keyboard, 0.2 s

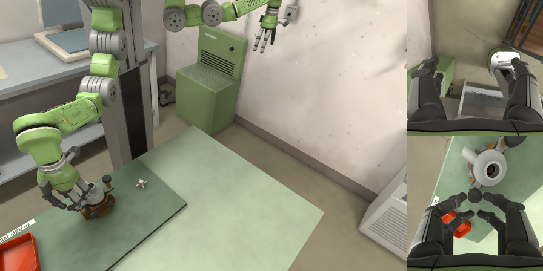R -325 622 403, 0 100 0, 98 0 -17, 28, tips 19 -22 147, 18 22 147, -18 11 143, -18 -10 143. L 345 457 1258, 0 100 0, -52 0 -86, 126, tips 18 74 147, 18 -74 147, -18 -74 147, -18 74 147. Base. Camera 745, 5 65 75, 100 -8 0

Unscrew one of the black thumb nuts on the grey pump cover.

R> a7 r1 w4 e25 z4 index 0 -1 0 middle 0 5 2 ring 0 -6 2
